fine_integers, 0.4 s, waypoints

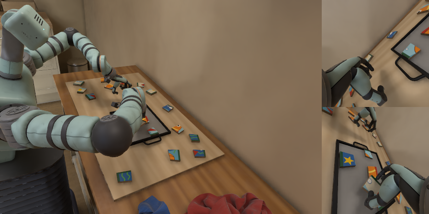R 525 -155 62, -1 0 -100, 76 65 -1, 23, tips 13 14 91, 13 63 92, 6 37 53. L 547 104 67, 5 -2 -100, -100 -7 -5, 30, tips 13 -10 91, 13 -69 92, 5 -36 62. Base. Camera 194 -817 627, 46 70 -54, 86 -49 10
52526,-15505,6160,-13177,-28390,127,2297,1314,1439,9120,1348,6255,9198,566,3737,5318,54714,10390,6737,-22756,21302,-741,3015,1318,-982,9094,1293,-6866,9154,543,-3647,6232,0,0,0

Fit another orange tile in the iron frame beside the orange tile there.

59343,-8503,5912,-19882,-24282,50,763,1285,2065,8973,1454,5571,8951,567,3745,5318,54040,20193,6781,-27283,15192,-206,3018,1323,-991,9090,1325,-6854,9156,544,-3648,6244,32,-40,2
